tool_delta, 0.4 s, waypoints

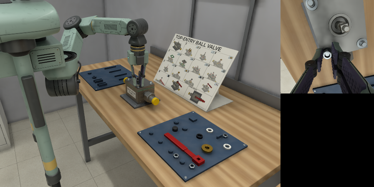R -11 421 938, 0 100 0, 97 0 26, 17. Base. Camera 534, 0 46 89, 100 0 0

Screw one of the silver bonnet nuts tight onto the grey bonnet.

R500501500500500556498 B500500500
